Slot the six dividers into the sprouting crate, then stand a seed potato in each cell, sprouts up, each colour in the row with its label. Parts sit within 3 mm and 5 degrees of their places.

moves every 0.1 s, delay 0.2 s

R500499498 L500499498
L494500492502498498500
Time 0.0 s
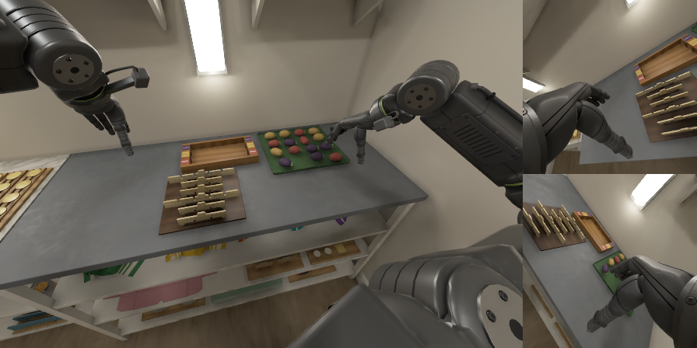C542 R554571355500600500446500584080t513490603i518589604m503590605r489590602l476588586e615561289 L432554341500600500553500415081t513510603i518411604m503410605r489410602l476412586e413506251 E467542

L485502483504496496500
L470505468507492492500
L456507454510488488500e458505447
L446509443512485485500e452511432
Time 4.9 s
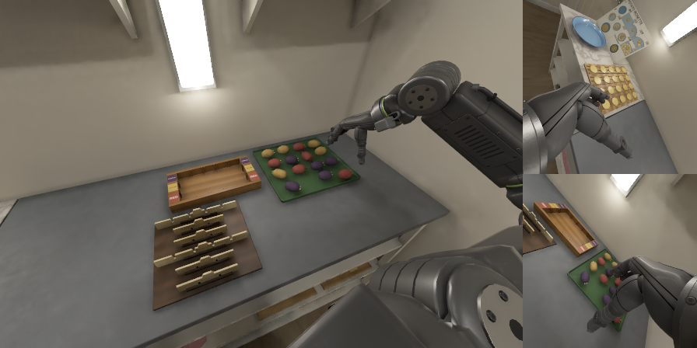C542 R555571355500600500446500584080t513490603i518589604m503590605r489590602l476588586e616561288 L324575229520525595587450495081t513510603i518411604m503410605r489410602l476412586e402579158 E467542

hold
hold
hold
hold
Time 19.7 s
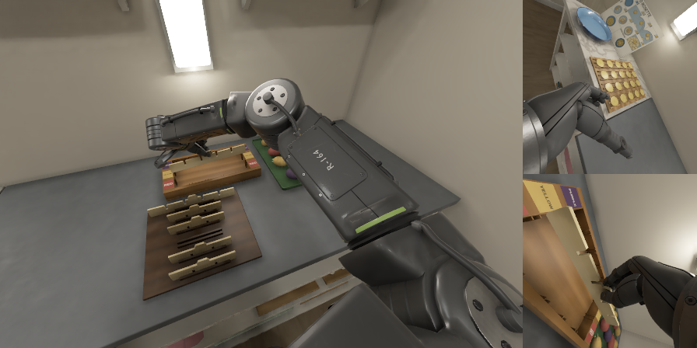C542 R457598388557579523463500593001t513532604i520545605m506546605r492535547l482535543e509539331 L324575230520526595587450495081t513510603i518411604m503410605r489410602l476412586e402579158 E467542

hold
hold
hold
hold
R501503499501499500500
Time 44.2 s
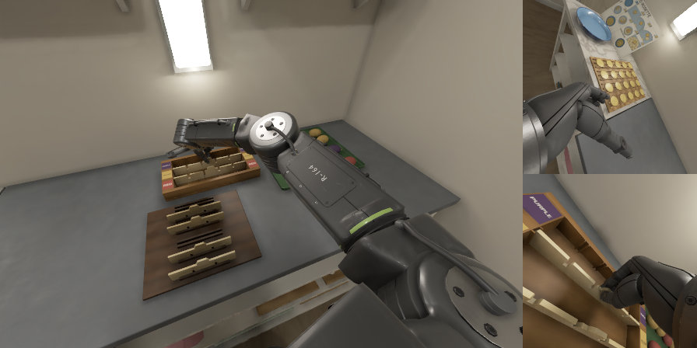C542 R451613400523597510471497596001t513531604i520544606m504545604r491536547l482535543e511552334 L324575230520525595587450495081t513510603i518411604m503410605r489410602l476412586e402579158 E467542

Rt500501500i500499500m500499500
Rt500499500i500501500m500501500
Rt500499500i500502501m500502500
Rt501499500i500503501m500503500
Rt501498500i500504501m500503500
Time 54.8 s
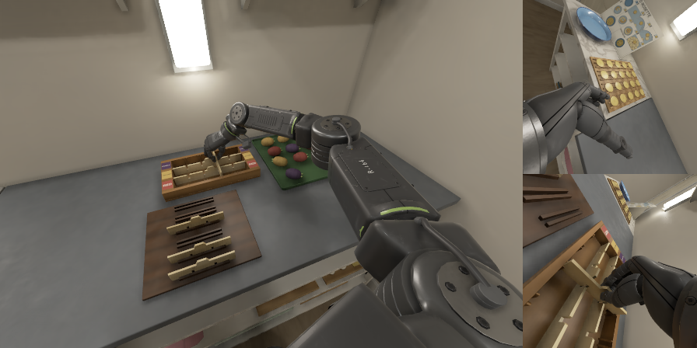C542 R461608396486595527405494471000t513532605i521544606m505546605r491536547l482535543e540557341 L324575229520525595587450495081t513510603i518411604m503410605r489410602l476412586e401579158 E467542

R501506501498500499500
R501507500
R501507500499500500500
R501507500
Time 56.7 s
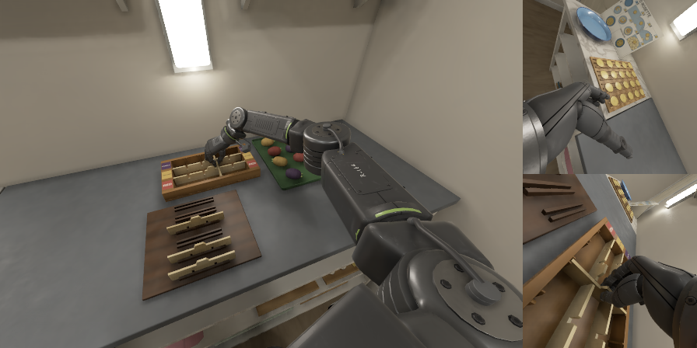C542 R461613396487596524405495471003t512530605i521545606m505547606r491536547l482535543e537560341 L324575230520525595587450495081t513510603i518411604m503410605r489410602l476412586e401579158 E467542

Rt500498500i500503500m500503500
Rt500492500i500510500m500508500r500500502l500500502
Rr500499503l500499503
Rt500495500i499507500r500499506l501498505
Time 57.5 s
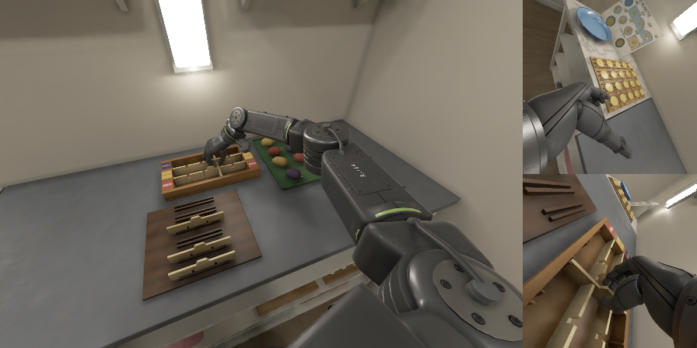C542 R461613396487596524405495471021t512522605i520556606m505556606r491535553l482533548e537560341 L324575229520525595587450495081t513510603i518411604m503410605r489410602l476412586e401579158 E467542

Rl500500501
Rr500500501
R502498499l501500501
R502490499r500499501
R502478499
R502468488501494501500
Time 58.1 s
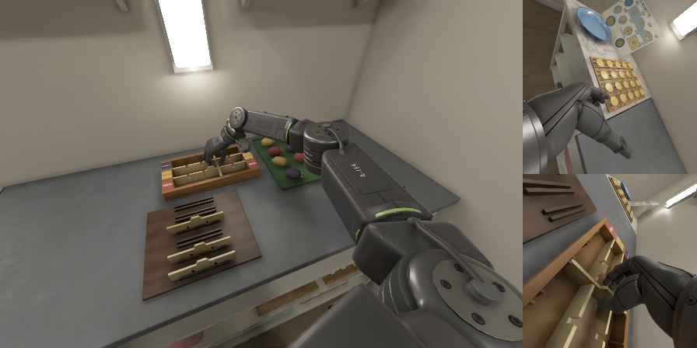C542 R461612396487596524405495471021t512522605i520556606m505556606r491534555l482533550e537560341 L324575229520525595587450495081t513510603i518411604m503410605r489410602l476412586e401579158 E467542

R504463469502483503500
R506467448503471506500
R508476432504461508500e537495499
R509485423505456509500
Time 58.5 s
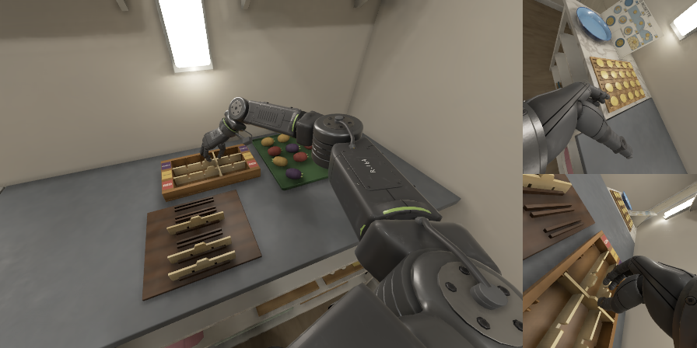C542 R461600385478595524413492451021t512522605i520556606m505556606r491534556l482533550e545555341 L324575229520525595587450495081t513510603i518411604m503410605r489410602l476412586e401579158 E467542

R508490419506453509500i500500499
R508494417505452509500
R507496417505452509500e511507498
R508499418505452509500e504507499
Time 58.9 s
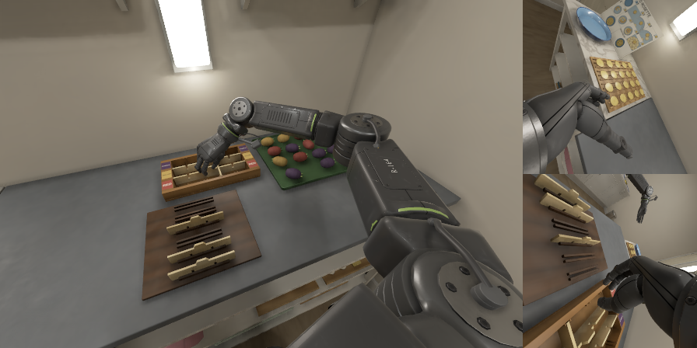C542 R463596358459590514451491413021t512522605i520556605m505556606r491534556l482533550e555556340 L324575230520525595587450495081t513510603i518411604m503410605r489410602l476412586e401579158 E467542

R507501418505452509500e497507500
R507504419505453509500e490509501
R506507421504454509500e483508502
R505513434503461507500
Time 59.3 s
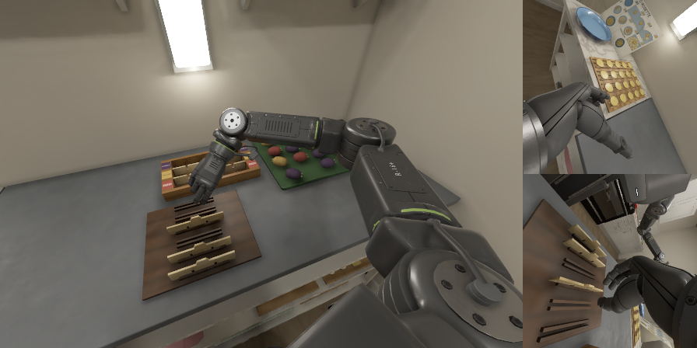C542 R464597330447585495504496400021t512522605i520556605m505556606r491534556l482533550e556558340 L324575230520525595587450495081t513510603i518411604m503410605r489410602l476412586e401579158 E467542

R504522454502473505500
R503523475501485503500
R503516489
hold
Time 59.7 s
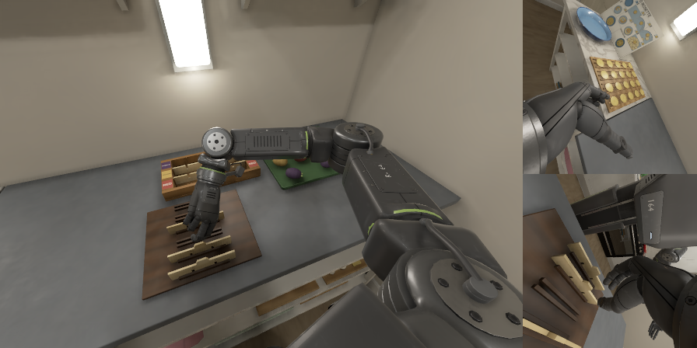C542 R465603315446582481533500406021t512522605i520556605m505556606r491534556l482533550e552561341 L324575230520525595587450495081t513510603i518411604m503410605r489410602l476412586e401579158 E467542

hold
R501500499500499500500
hold
hold
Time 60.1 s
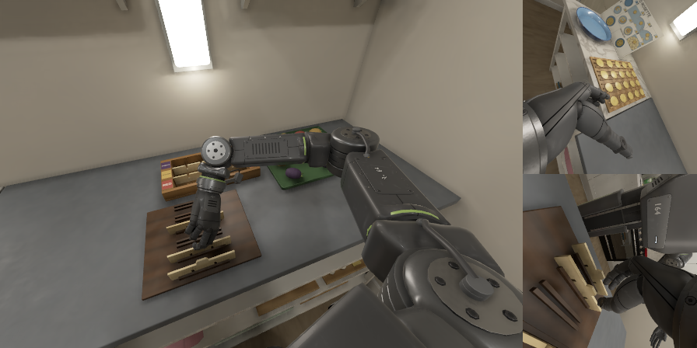C542 R465604314446582480535500406021t512522605i520556605m505556606r491534556l482533550e551562340 L324575230520525595587450495081t513510603i518411604m503410605r489410602l476412586e401579158 E467542

hold
R502508500
R502517500
R502522500
R501521500
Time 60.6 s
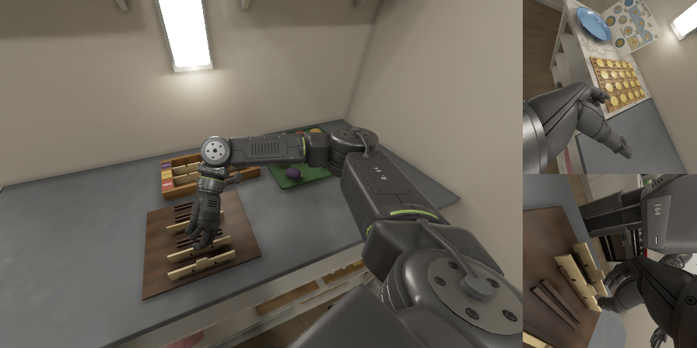C542 R465605314446582480535500406021t512522605i520556605m505556606r491534556l482533550e551564340 L324575230520525595587450495081t513510603i518411604m503410605r489410602l476412586e401579158 E467542

hold
R502507499
hold
hold
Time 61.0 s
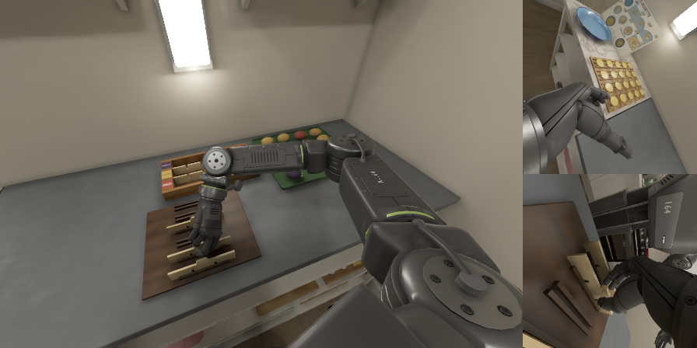C542 R465612314446582480535500406021t512522605i520556605m505556606r491534556l482533550e551566340 L324575230520525595587450495081t513510603i518411604m503410605r489410602l476412586e401579158 E467542

R501499500
hold
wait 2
R501499500
hold
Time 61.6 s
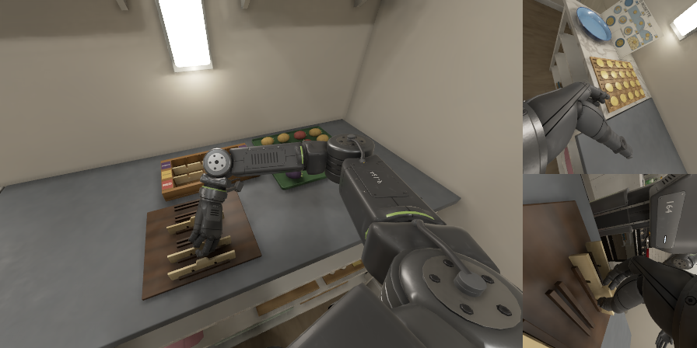C542 R465612314446582480535500406021t512522605i520556605m505556606r491534556l482533550e551567340 L324575230520525595587450495081t513510603i518411604m503410605r489410602l476412586e401579158 E467542

hold
Rt500507499i500496500m500494499
hold
Rt500506500i500496500m500495500
Rt500504500i500496500m500496500
Rt500504500i500496500m500496500
Rt500505500i500496500m500495500
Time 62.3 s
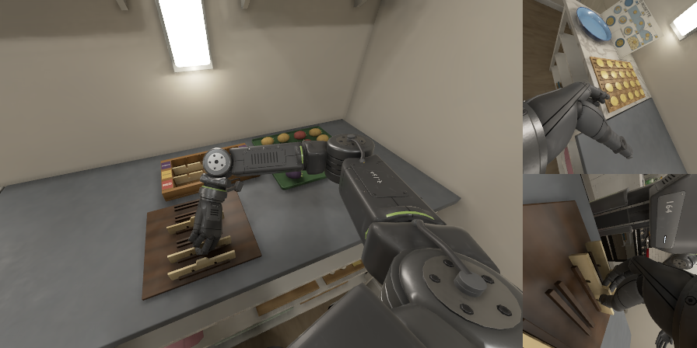C542 R465612314446582480535500406010t513529605i520552605m505550605r491534556l482533550e551566340 L324575230520525595587450495081t513510603i518411604m503410605r489410602l476412586e401579158 E467542

Rt500505500i500495500m500495500
Rt500499500i500495500m501500500
Rt500499499i500495500m500501499
Rt500506498i500499499m500497499
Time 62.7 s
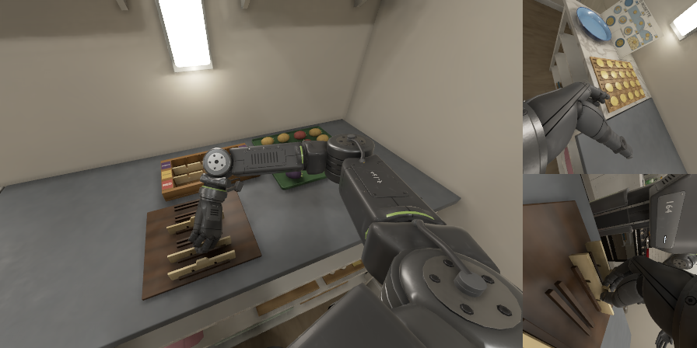C542 R465612314446582480535500406003t512531605i520547606m506546606r491534556l482533550e551566340 L324575230520525595587450495081t513510603i518411604m503410605r489410602l476412586e401579158 E467542

Rt501512497i499498499m499495499r500500499l500500499
Rt502516496i498496498m499493498r500500497l500500498
R501496500i498495498m499493497
R501489500i499494497l501500498
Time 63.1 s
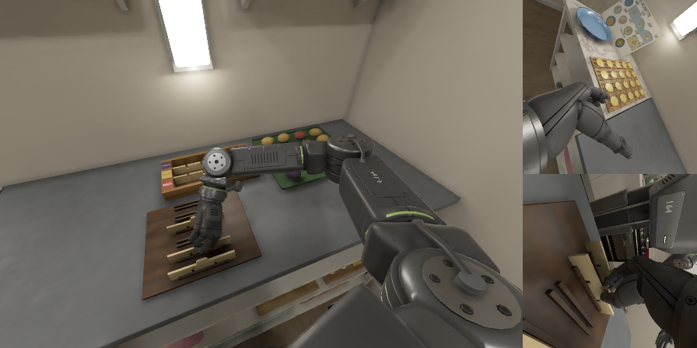C542 R465612314446582480535500406001t512532605i520546606m505546606r491534555l482533549e551566340 L324575230520525595587450495081t513510603i518411604m503410605r489410602l476412586e401579158 E467542

R501477500m500492496r500500498l501500498e499486502
R501462500t501513495r500500498
R498454509500507500500
R491454525500517501500r500500498l500500498
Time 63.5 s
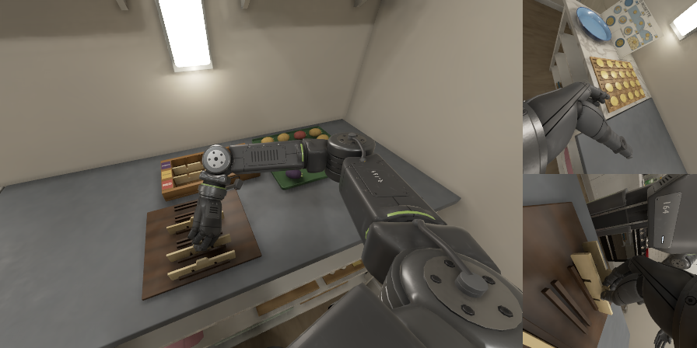C542 R465605314446582480535500406000t513533605i520546605m506546606r491533552l483533547e551563340 L324575230520525595587450495081t513510603i518411604m503410605r489410602l476412586e401579158 E467542

R484463544500529502500e510482500
R478475558501538503500
R475485565501543503500r500501498l500501498
R473491568501545503500
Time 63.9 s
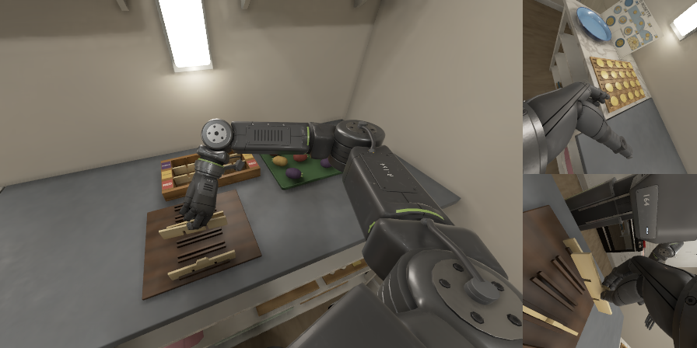C542 R461593324443582492514500401000t513533605i520546605m506546606r492533550l482533545e553557341 L324575230520525595587450495081t513510603i518411604m503410605r489410602l476412586e401579159 E467542

R472494569501546503500e496491501
R472496569502546503500e491487501
R471498569503546503500i498495498r500501499l500501499e485485501
R471500570503546503500e477484501
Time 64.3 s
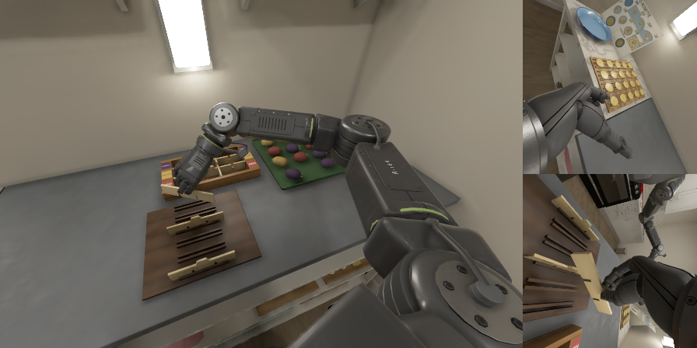C542 R450590351447580526457501410000t513533605i520546605m506546606r492534548l482534543e552554341 L324575230520525595587450495081t513510603i518411604m503410605r489410602l476412586e401579158 E467542

R471504569503545503500
R472508567502544503500
R477514554502536503500
R486521535503524503500t501512495m499492495r500501499
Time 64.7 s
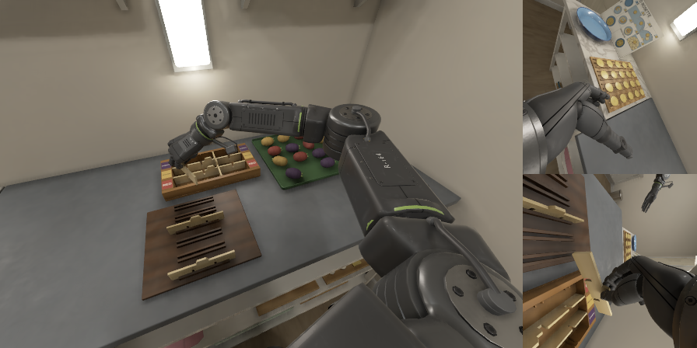C542 R442591373463579549421501439000t513533605i519547605m506546606r492535547l482535542e542549341 L324575230520525595587450495081t513510603i518411604m503410605r489410602l476412586e401579158 E467542

R494522518503513502500
R499515507
hold
R501502500
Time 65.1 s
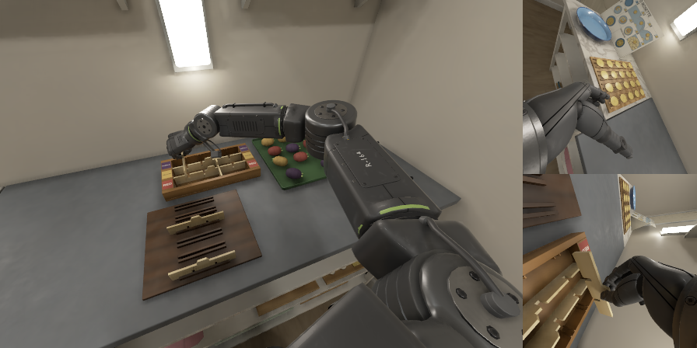C542 R437597385476577559407500462000t513533605i519547605m506545605r492536547l482535542e536550341 L324575230520525595587450495081t513510603i518411604m503410605r489410602l476412586e402579158 E467542

hold
hold
hold
hold
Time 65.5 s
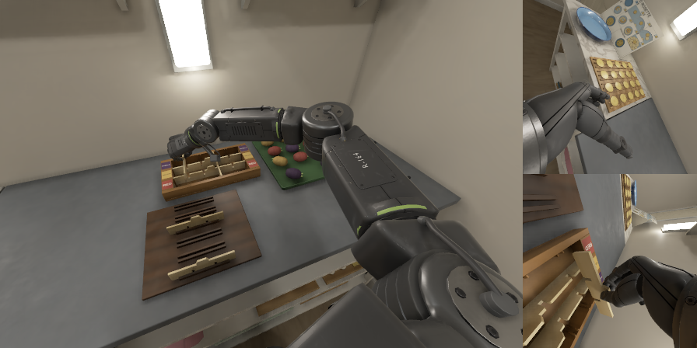C542 R437598385476577559407500463000t513533605i519547605m506545605r492536547l482535542e535550341 L324575230520525595587450495081t513510603i518411604m503410605r489410602l476412586e401579158 E467542

hold
R501503499501498497500
R501506498502496495500
R501507498503495493500
R501507498503495494500e491498499
R501506499502497496500e493499499
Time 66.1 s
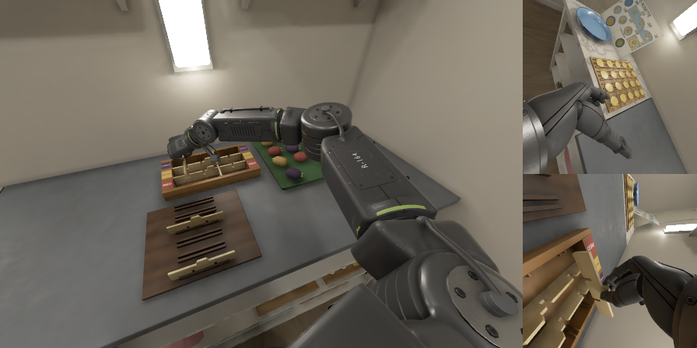C542 R437600385478577560409505460000t513533605i519547605m506545605r492536547l482535542e534551340 L324575230520525595587450495081t513510603i518411604m503410605r489410602l476412586e401579158 E467542

R501504499
R501504500
R501504500
R502505500
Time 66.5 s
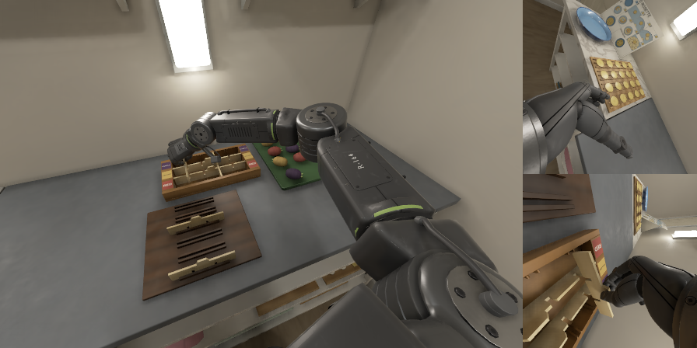C542 R437602385479577561410509458000t513533605i519547605m506545605r492536547l482535542e533551340 L324575229520525595587450495081t513510603i518411604m503410605r489410602l476412586e402579158 E467542

R502505499
Rt499512496i500495499
hold
hold
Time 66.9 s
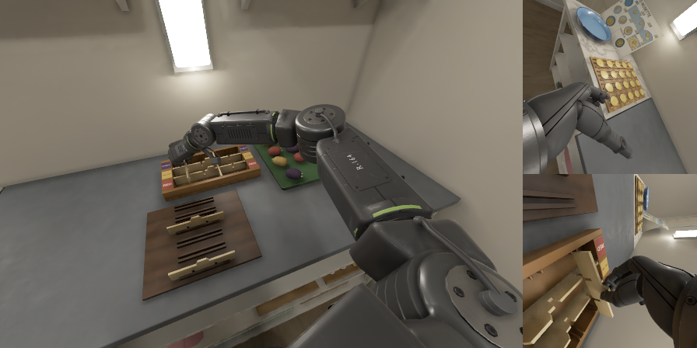C542 R437604385479577561410509458000t513533605i519547605m506545605r492536547l482535542e533551340 L324575230520525595587450495081t513510603i518411604m503410605r489410602l476412586e401579158 E467542

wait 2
R501500499
R502501498499500499500
R502503498
R501504499498499499500
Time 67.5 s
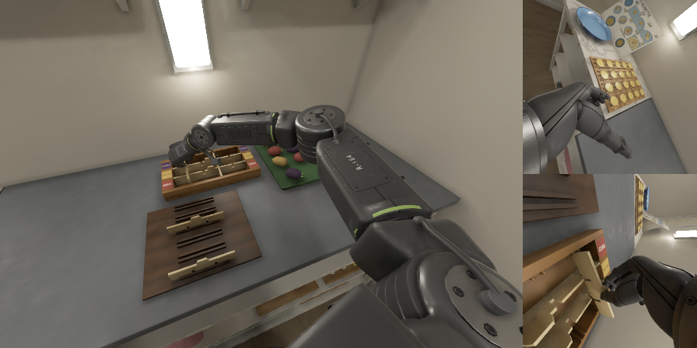C542 R437604385479577561410509458001t513533605i520547606m506545605r492536547l482535542e532552340 L324575230520525595587450495081t513510603i518411604m503410605r489410602l476412586e401579158 E467542

R501505500497499499500
R501506501497500499500
R501506501497500499500
R501506500
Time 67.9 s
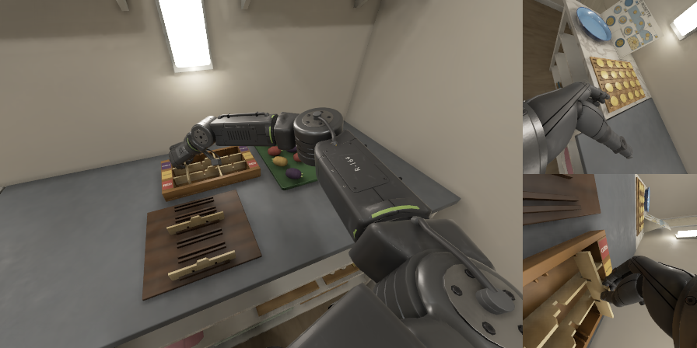C542 R437607385480579558410509457001t513533605i520547606m506545605r492536547l482535542e531553340 L324575230520525595587450495081t513510603i518411604m503410605r489410602l476412586e402579158 E467542

R501506501498500499500
R501506501498500499500
R501506500498500499500
R501507500
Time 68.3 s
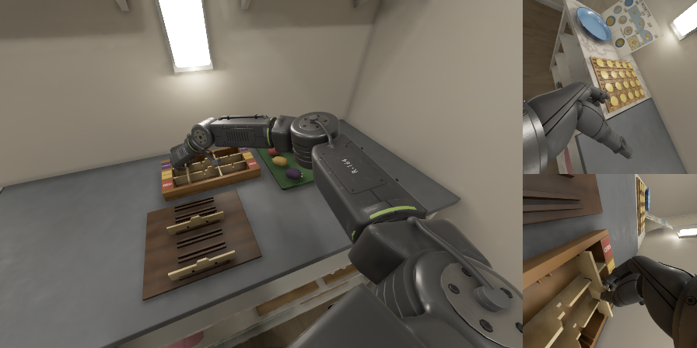C542 R437609385481581556410509457001t513533605i520547606m506545605r492536547l482535542e530555340 L324575229520525595587450495081t513510603i518411604m503410605r489410602l476412586e402579158 E467542

R501507500499500500500
R501506500
R501506500
R502505500
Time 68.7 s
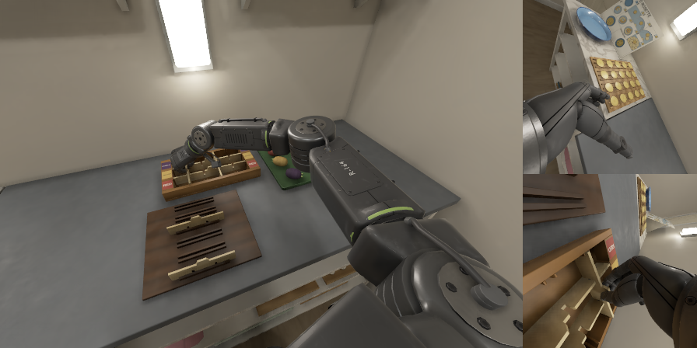C542 R437612385482582555410509457001t513533605i520547606m506545605r492536547l482535542e529557340 L324575230520525595587450495081t513510603i518411604m503410605r489410602l476412586e402579158 E467542

R502504500
Rt501513496
R501500500
R501499500
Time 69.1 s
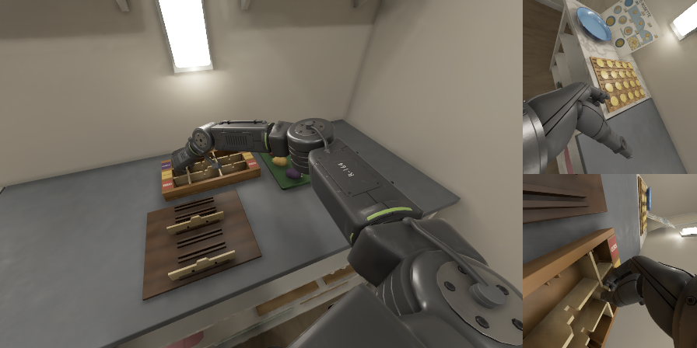C542 R437612386481581555410509457000t512532605i520546606m506545604r492536547l482535542e529558340 L324575230520525595587450495081t513510603i518411604m503410605r489410602l476412586e401579159 E467542

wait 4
Rt500512496m499494497
Rt500505498i499498499m499497499
Rt500499500i500501500m500501500
Rt500499500i500501500
Rt500499500i500502500m500502500
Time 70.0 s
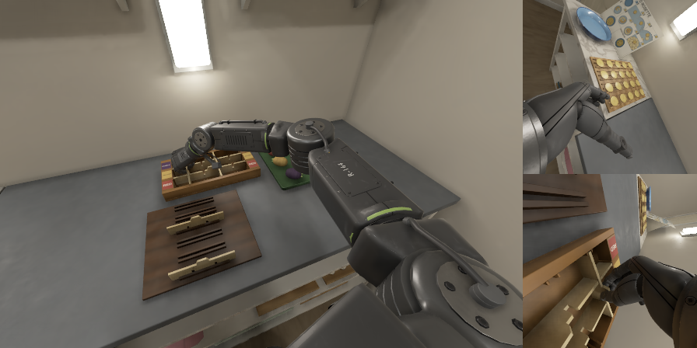C542 R437612386482582555410509457001t513532605i520547606m506545605r492536547l482535542e529558340 L324575230520525595587450495081t513510603i518411604m503410605r489410602l476412586e401579158 E467542

Rt500498500i500502500m500502500
Rt500496500i500504500m500504500
Rt500491500i500508500m500509500r500499503l501498502
Rt500493499l500498504
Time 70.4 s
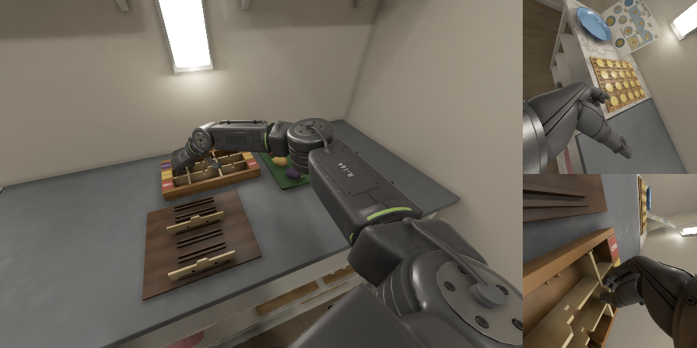C542 R437612386482582555410509457009t513528605i520551606m506549605r492536547l482535542e529558340 L324575230520525595587450495081t513510603i518411604m503410605r489410602l476412586e401579158 E467542

Rr500498506l500499503
Ri500501500r500499503l500500505
hold
Rm499500500r500500502
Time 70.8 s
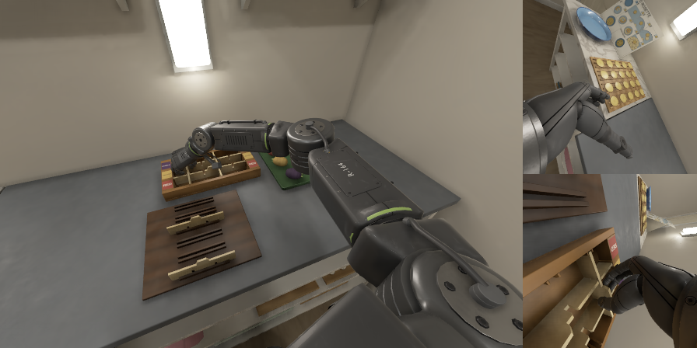C542 R437612386481582555410509457021t513522604i520557606m506556605r492534552l482533547e529558340 L324575230520525595587450495081t513510603i518411604m503410605r489410602l476412586e401579158 E467542

R502498499
R502497499l500500501
R502487499r500500502
R502475498500499500500
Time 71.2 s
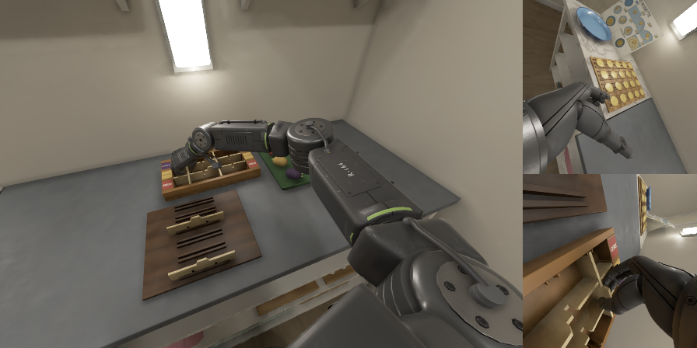C542 R437612386482582555410509457021t513522604i520556606m505556605r492534554l482533550e529558340 L324575230520525595587450495081t513510603i518411604m503410605r489410602l476412586e402579158 E467542

R508466484499492500500
R516463464498481500500
R526469445498471501500e542491504
R532477432497463501500e547499502
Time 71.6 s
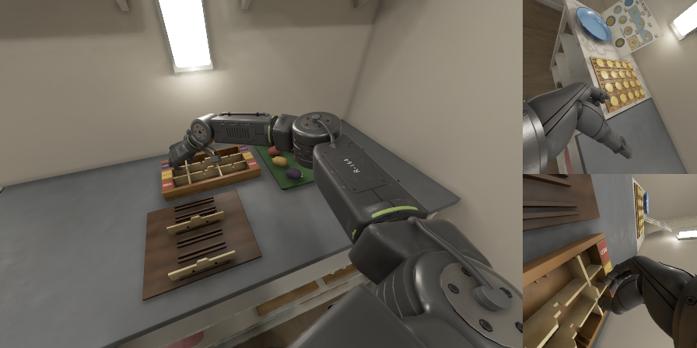C542 R439603381477582552414509449021t513522604i520556606m505556605r492534555l482533550e534554340 L324575229520525595586450495081t513510603i518411604m503410605r489410602l476412586e402579158 E467542

R536486424497459501500e543505501
R536492421496457501500e536510499
R535495421496457501500e528511498
R535497421496457501500e521510498
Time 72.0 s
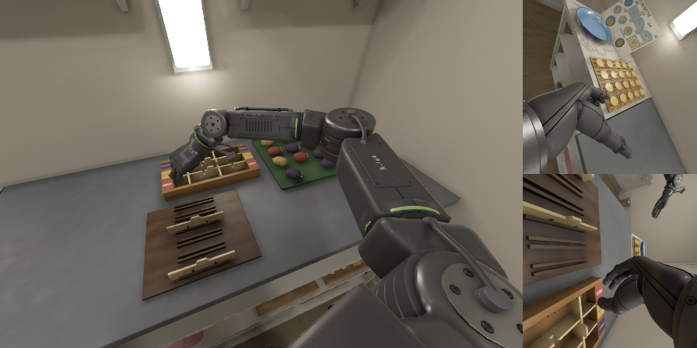C542 R449596353454583533449506414021t513522604i520556606m505556605r492534555l482533550e549553341 L324575230520525595587450495081t513510603i518411604m503410605r489410602l476412586e401579158 E467542

R535499421496456501500e514510498
R535501421496456501500e510512498
R534504422496457501500e502512499
R533508424496458501500e497510500
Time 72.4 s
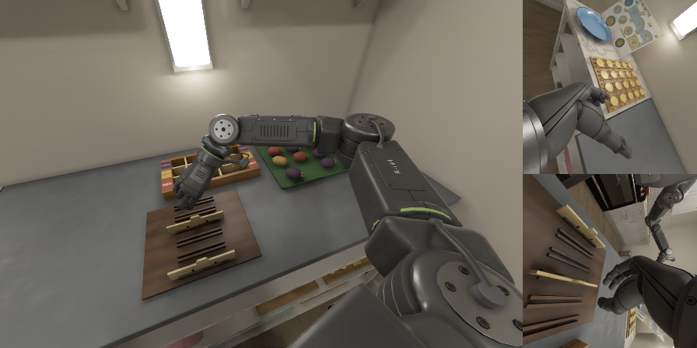C542 R459596329444583508490504401021t513522604i520556606m505556605r492534555l482533550e556557340 L324575230520525595587450495081t513510603i518411604m503410605r489410602l476412586e401579158 E467542

R526515439496466500500e492514500
R518524459497477500500e492515500
R510523478498488500500
hold
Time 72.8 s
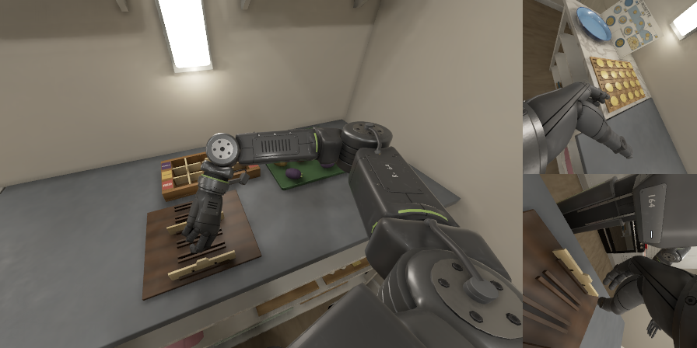C542 R467601307445582483530501405021t513522604i520556606m505556605r492534555l482533550e555561340 L324575230520525595587450495081t513510603i518411604m503410605r489410602l476412586e401579159 E467542

R503505497499498500500
hold
hold
hold
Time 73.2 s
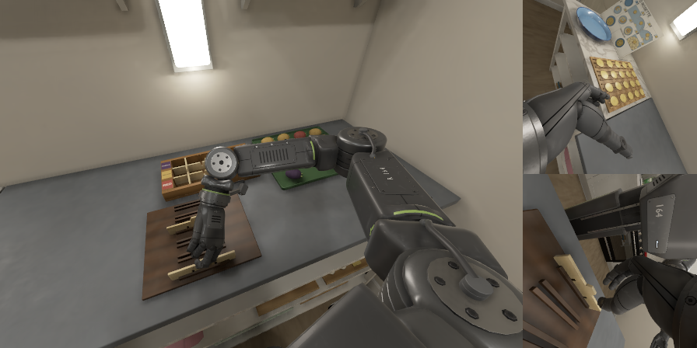C542 R469604304446582480535500406021t513522604i520556606m505556605r492534555l482533550e555563340 L324575230520525595587450495081t513510603i518411604m503410605r489410602l476412586e401579158 E467542

hold
R501509499
R501517499
R501522499
R501520500
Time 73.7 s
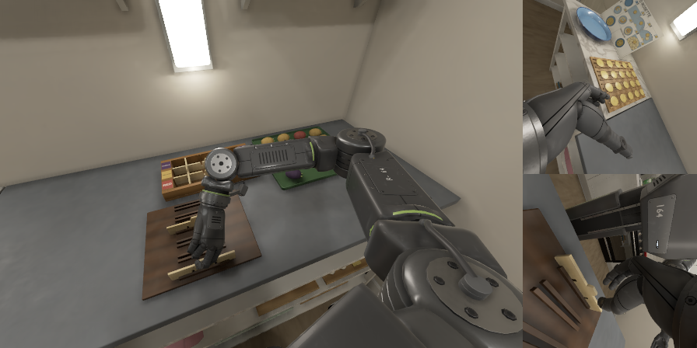C542 R468608304446582479535499406021t513522604i520556606m505556605r492534555l482533550e555564340 L324575230520525595587450495081t513510603i518411604m503410605r489410602l476412586e401579158 E467542

R502514500
hold
hold
hold
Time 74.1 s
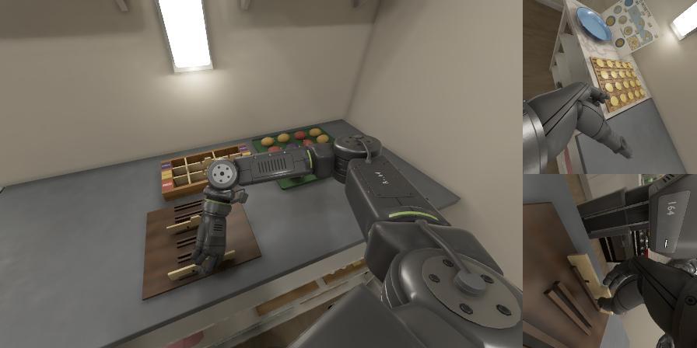C542 R469612304446582480535499406021t513522604i520556606m505556605r492534555l482533550e554567339 L324575230520525595587450495081t513510603i518411604m503410605r489410602l476412586e401579158 E467542

hold
Rt500504500i500494499m500496500
Ri500494499
Rt500504500i500495500m500496500
Rt500504500i500496500m500496500
Ri500496500m500496500
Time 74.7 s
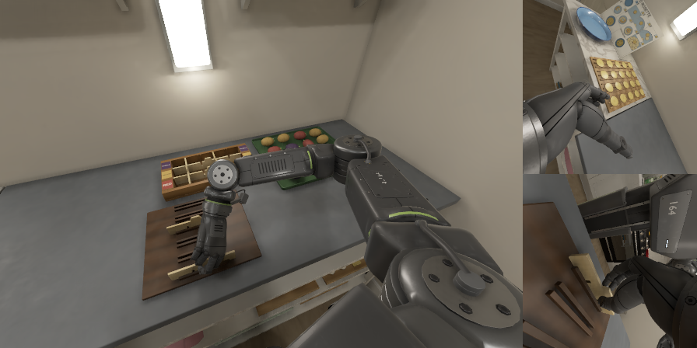C542 R469612304446582480535499406013t513526604i520551605m505552605r492534555l482533550e554567339 L324575230520525595587450495081t513510603i518411604m503410605r489410602l476412586e401579158 E467542

Rt500504500i500495500m500496500
Rt500504500i500496500m500496500
Rt500504500i500495500m500496500
Ri499497500m500495500
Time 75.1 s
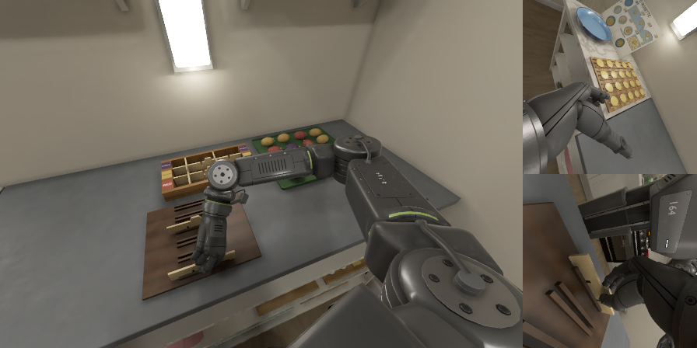C542 R469612304446582480535499406005t513529604i520546605m505548605r492534555l482533550e554567339 L324575230520525595587450495081t513510603i518411604m503410605r489410602l476412586e401579158 E467542

Rt500499500i499500500m500495500
Rt500505498i499497499m500499499
Rt501511496i499495498m500499498r500500498l501500498
Rt501515495i499494497m500498497
